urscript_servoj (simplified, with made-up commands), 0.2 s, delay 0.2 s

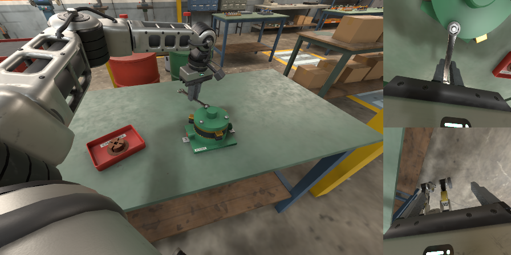R joints 118 58 -95 122 -67 98 -115, 340 -214 1067, 0 0 -100, 0 -100 0, 110. L joints 103 45 -107 77 -88 88 -80, 534 328 959, 3 16 -99, -94 35 3, 14. Torso joints 392. Base. Head 34 43. Camera 107 47 1271, 61 41 -68, 56 -83 0
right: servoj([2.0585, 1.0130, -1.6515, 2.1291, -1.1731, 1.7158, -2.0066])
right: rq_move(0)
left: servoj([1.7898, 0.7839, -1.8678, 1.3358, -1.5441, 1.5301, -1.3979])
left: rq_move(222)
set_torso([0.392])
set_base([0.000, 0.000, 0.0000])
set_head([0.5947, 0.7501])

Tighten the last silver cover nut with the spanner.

right: servoj([2.0552, 1.0142, -1.6534, 2.1228, -1.1758, 1.7153, -2.0141])
left: servoj([1.7541, 0.7077, -1.8209, 1.2432, -1.5586, 1.4435, -1.9081])
left: rq_move(255)
set_base([0.000, 0.000, 0.0001])
